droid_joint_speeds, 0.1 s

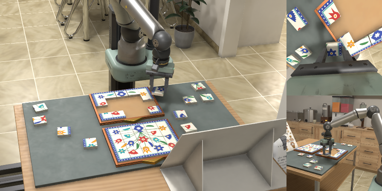R joints 48 34 61 102 -32 64 53, 533 -25 66, 0 0 -100, -49 -87 0, 48. Torso joints 361. Base. Camera 2057 -615 1069, -80 27 -54, 30 95 5

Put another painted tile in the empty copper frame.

[0.19, 0.52, 0.41, -0.35, -0.52, 0.39, -1.83, 0.65, -0.001, 0.000, 0.000, 0.00]
